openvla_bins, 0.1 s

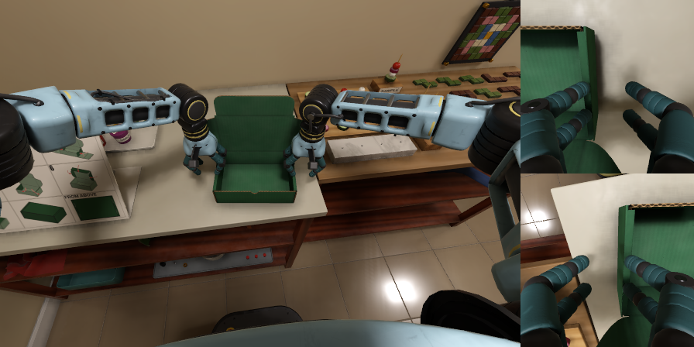R 122 -16 656, -1 58 81, -100 -2 0, 38, tips 18 -28 131, 19 27 130, -19 27 130, -19 -27 131. L -152 -21 659, 2 58 82, -100 0 2, 38, tips 19 27 131, 19 -27 130, -19 -27 130, -19 27 131. Base. Head -7 55. Camera 606, 0 -58 -81

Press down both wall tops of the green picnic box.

128 128 128 128 128 128 91 128 128 128 128 129 129 128 128 128 128 128 128 128 128 128 128 128 128 89 128 128 128 128 128 128 128 128 128 128 128 128 128 128 128 128 128
